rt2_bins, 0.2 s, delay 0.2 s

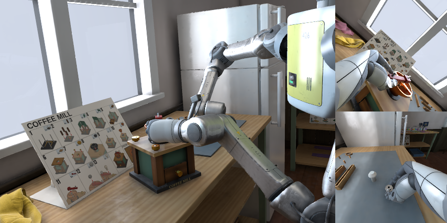R 314 -517 26, 35 -45 -82, -79 -62 1, 10, tips 15 31 134, 16 67 135, 7 47 80, -11 43 72. L 546 -78 215, 5 -97 -24, -100 -5 0, 9, tips 16 -33 135, 17 -68 136, 7 -47 80, -11 -43 71. Base. Camera 514 845 473, 0 -97 -23, -100 2 -8

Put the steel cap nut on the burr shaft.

0 128 128 130 128 128 128 255 128 129 128 128 128 128 128 128 127 128 128 126 128 128 128 128 128 128 235 128 128 128 128 128 128 128 128 128 128 128 128 128 128 128
